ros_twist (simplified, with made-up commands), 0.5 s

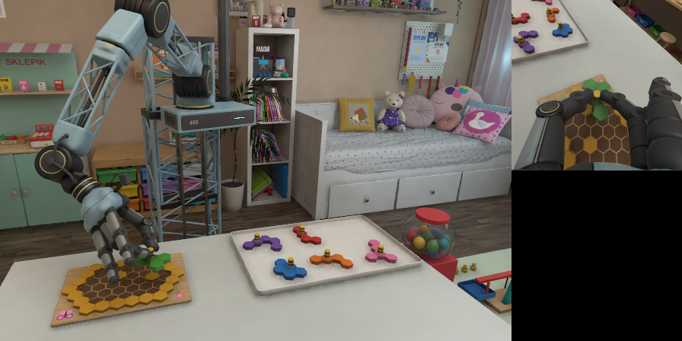R 720 -420 105, 61 49 -62, 68 -72 10, 9, tips 0 -17 175, 30 102 174, 0 15 177, -30 102 174. Camera 1459 -605 541, -79 52 -32, 54 84 2

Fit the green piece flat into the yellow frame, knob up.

twist: {linear: {x: -0.008, y: -0.080, z: -0.066}, angular: {x: 0.00, y: 0.00, z: 0.23}}
gripper: {position: 0.000}
thumb: {thumb_x: 0.000, thumb_y: 0.000, thumb_z: 0.000}
index: {index_x: 0.000, index_y: 0.000, index_z: 0.000}
middle: {middle_x: 0.000, middle_y: 0.000, middle_z: 0.000}
ring: {ring_x: 0.000, ring_y: 0.000, ring_z: 0.000}
